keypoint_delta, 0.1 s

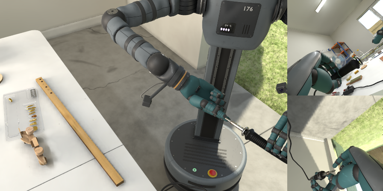R 209 560 541, 65 -2 -76, 49 77 41, 9, tips 15 30 124, 15 64 126, 7 43 74, -10 40 66, -21 39 59. L 303 553 431, -58 57 -58, 46 82 35, 15, tips 14 -31 124, 21 -61 125, 4 -61 125, -13 -60 121, -28 -57 109. Camera 771, 0 67 74, 100 0 0

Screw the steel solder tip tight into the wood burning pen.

R501500498497496499502503503t500500500i500501501m500500500r500501500l500500500 L500500500494488495507512505t502480493i499511496m500506497r500502500
